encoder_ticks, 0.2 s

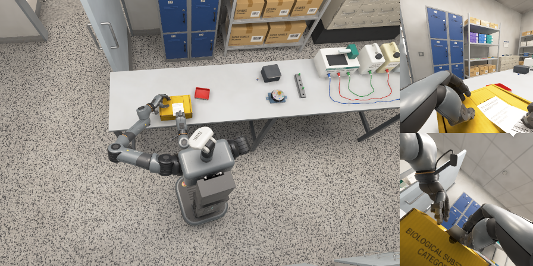R joints 16 12 -69 101 -78 -85 85, 475 46 1011, 85 -17 -50, 49 -8 87, 0, tips 17 39 123, 24 54 124, 6 54 124, -13 40 66. L joints 59 76 -85 107 19 11 99, 588 94 1010, -2 -69 -72, -88 35 -32, 26, tips 17 -26 123, 25 -68 124, 6 -68 124, -13 -40 67. Torso joints 688. Base. Camera -316 195 2639, 35 -14 -93, -30 -95 3
2230,2184,1267,3200,1164,1083,3011,0,17,39,123,24,54,124,6,54,124,-13,40,66,2720,2908,1084,3260,2266,2171,3173,26,17,-26,123,25,-68,124,6,-68,124,-13,-40,67,688,0,0,2048

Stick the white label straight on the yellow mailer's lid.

2237,2181,1277,3206,1173,1089,2997,0,18,48,120,24,48,123,6,50,122,-13,40,63,2710,2902,1087,3254,2266,2171,3165,39,10,-13,124,25,-68,125,6,-68,125,-13,-40,67,687,0,0,2048
